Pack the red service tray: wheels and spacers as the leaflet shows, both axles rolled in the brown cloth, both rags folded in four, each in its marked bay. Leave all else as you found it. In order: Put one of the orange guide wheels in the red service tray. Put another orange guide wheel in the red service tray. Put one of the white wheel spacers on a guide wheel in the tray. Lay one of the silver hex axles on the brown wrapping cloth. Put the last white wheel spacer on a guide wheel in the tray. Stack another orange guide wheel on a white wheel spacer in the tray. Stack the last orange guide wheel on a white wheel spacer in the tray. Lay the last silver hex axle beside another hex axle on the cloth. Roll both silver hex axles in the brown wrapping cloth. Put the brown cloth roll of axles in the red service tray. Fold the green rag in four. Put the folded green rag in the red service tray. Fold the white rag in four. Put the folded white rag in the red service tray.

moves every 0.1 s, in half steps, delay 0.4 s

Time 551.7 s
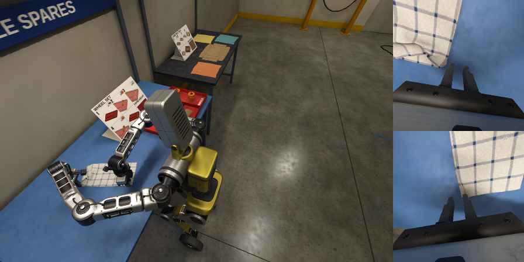C547 R403743370500600500489500599022e429678436 L335743361499600500507500400022e389691313

R498500501500500500523 L503500500502500499523
R498496507500508500500 L512496499502492499500
R499492516499518498500 L522490499500484500500
R498488524500526497500 L534484499500476500500
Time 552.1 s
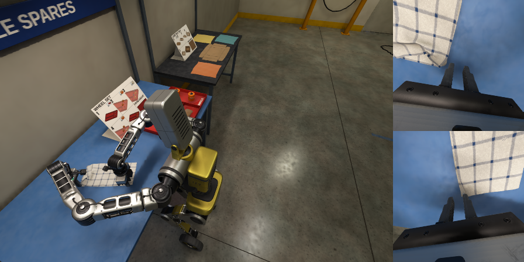C547 R403743370500600500489500599022e430677436 L335742361500600500507500400022e389690313

R498484530500532497500 L544480499500470500500
R496482531500536497500 L547478499500466500500
R497482532500536497500 L548480501499466498500
R497484532500536497500 L548484503500466497500e511486479
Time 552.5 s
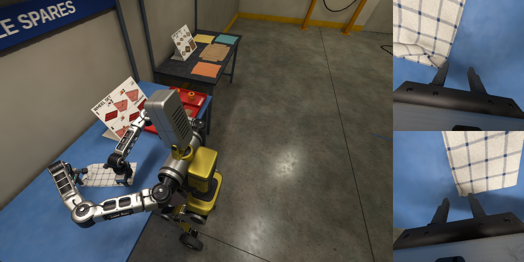C547 R402741372501600499498501600045e430676438 L339741361500600500515500401045e390690311

R497484532499536496500 L549488505502466496500
R497488532498534497500 L552492508502466496500
R498492537498534497500 L551496511502466496500
R499496538496536495500 L554500514503468498500
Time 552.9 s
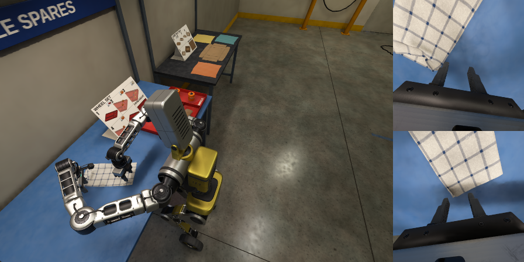C547 R402738379503600499525500597045e431673443 L349737361500600500540500408045e392688304

R499498541496536495500 L554500514505468496500
R501500540496534495500 L553500513504466495500
R501500540496534495500 L553500513502466496500
R499500541496536495500 L554500514503466498500
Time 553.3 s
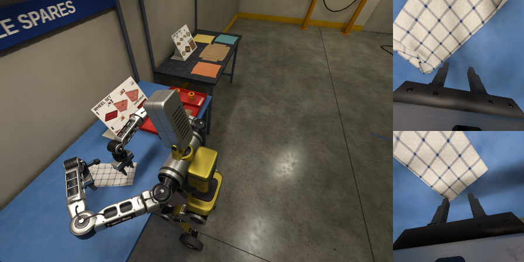C547 R401735386505600497547501588045e433671450 L359735363502600502559500420045e395686300

R499500541496536495500 L552500515503466498500
R499500538496534495500 L552502515502466496500
R500502536498534497500 L552506518502466496500
R499504531496536498500 L549510521499466498500e498488507
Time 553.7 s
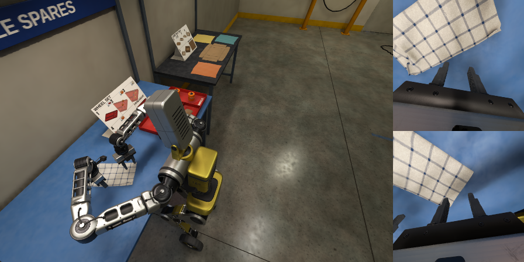C547 R401735394507599492569501573045e436671459 L371735366503600504578501437045e396687297

R497506525495536496500 L547512522497468500500e494488515
R496508521495534496500 L547514525497468500500
R498510517494534499500 L547516525497466500500
R498510517494536499500 L548514523497466500500
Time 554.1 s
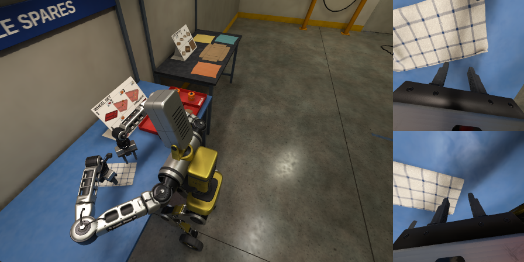C547 R401736404507599487587500548045e439670467 L384736370503600507593500462045e397686295

R498510517496534498500 L547512525497468500500
R498508514496526498500 L536510518497474500500
R497506510497518500500 L524508512497482500500
L512504506500490500500
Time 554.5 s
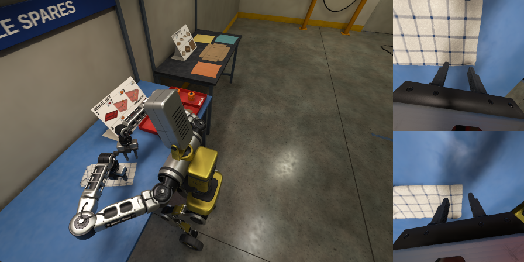C547 R400737408504598481597501523045e442670473 L394739375501600505599500486045e395685299

R500500500500502500500 L504502502
hold
R500500500
hold
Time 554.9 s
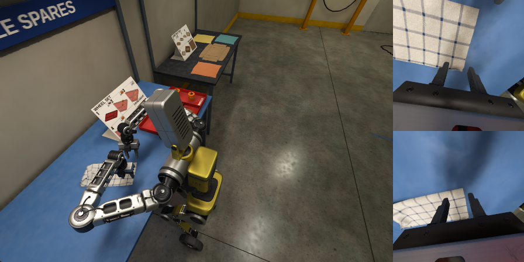C547 R400739411501598478600500505045e445670477 L401741379500600503600500504045e393683305

L498506501498500501500
L498514504497500502500
L496520505495500506500
L496524505495500506500
L498526504496500505500
